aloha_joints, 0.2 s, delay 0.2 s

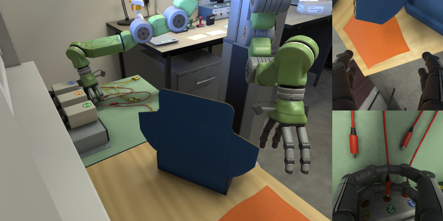R joints 16 36 29 20 157 116 29, 604 -274 16, -9 30 -95, -9 95 31, 0, tips 18 -3 130, 18 6 130, -18 10 130, -18 -11 129. L joints 50 -28 73 82 129 136 137, 350 518 172, 22 26 -94, -48 -81 -34, 126, tips 18 74 147, 18 -74 147, -18 -74 147, -18 74 147. Torso joints 668. Base. Camera 838 743 619, -44 -71 -55, -84 54 -2
[0.874, -0.483, 1.278, 1.423, 2.246, 2.380, 2.397, 1.00, 0.018, 0.074, 0.147, 0.018, -0.074, 0.147, -0.018, -0.074, 0.147, -0.018, 0.074, 0.147, 0.273, 0.624, 0.508, 0.347, 2.736, 2.026, 0.515, 0.00, 0.018, -0.003, 0.130, 0.018, 0.006, 0.130, -0.018, 0.010, 0.130, -0.018, -0.011, 0.129, 0.668, 0.000, 0.000, 0.000]

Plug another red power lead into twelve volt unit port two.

[0.874, -0.484, 1.294, 1.415, 2.235, 2.394, 2.387, 1.00, 0.018, 0.074, 0.147, 0.018, -0.074, 0.147, -0.018, -0.074, 0.147, -0.018, 0.074, 0.147, 0.267, 0.752, 0.384, 0.310, 2.759, 1.993, 0.578, 0.00, 0.018, 0.016, 0.113, 0.018, -0.023, 0.105, -0.018, -0.016, 0.108, -0.018, 0.016, 0.109, 0.664, 0.000, 0.000, 0.000]
